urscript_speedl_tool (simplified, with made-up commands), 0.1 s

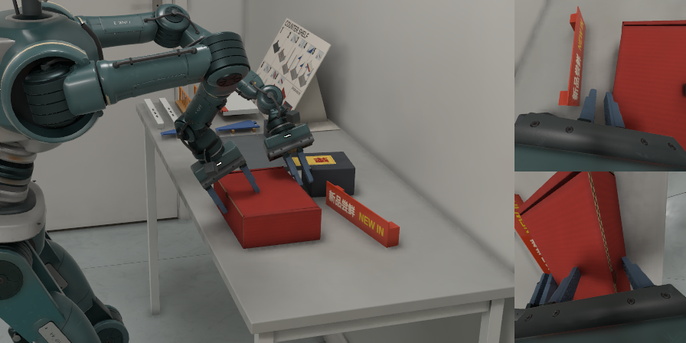R -34 749 1786, 48 87 13, -84 50 -23, 75. L 117 736 1864, 39 78 -48, -92 30 -26, 16. Base. Camera 1594, 0 36 93, 100 -1 0

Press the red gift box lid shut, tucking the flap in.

right: speedl(in_tool([0.000, -0.014, -0.032, 0.00, 0.00, 0.00]), a=5)
right: rq_move(82)
left: speedl(in_tool([0.013, -0.020, -0.018, 0.00, 0.00, 0.00]), a=5)
left: rq_move(219)
set_base([0.000, 0.000, 0.00])
